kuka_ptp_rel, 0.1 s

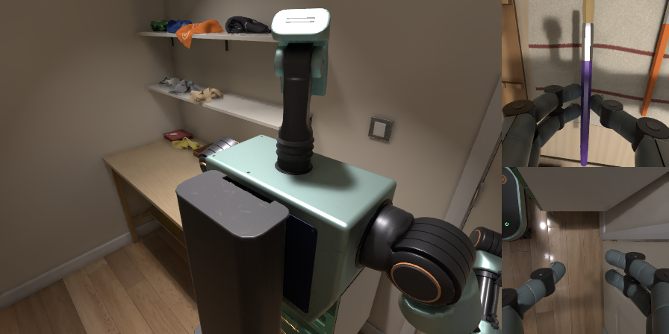R joints 5 22 118 38 -105 15, 458 -252 113, 20 26 -94, 98 0 21, 40, tips 0 -29 145, 12 28 146, -12 28 146. L joints 18 -1 99 -1 -110 -1, 522 234 80, 12 0 -99, -99 1 -12, 6, tips 0 12 145, 12 -12 146, -12 -11 147. Torso joints 724. Base. Camera -315 -270 816, 61 64 -48, 71 -70 -3

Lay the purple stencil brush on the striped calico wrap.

R: GRIP(40.6)
L: PTP_REL {A1 -2.58, A2 -1.56, A3 2.95, A4 -1.63, A5 -0.90, A6 -0.81}
L: GRIP(0.0)
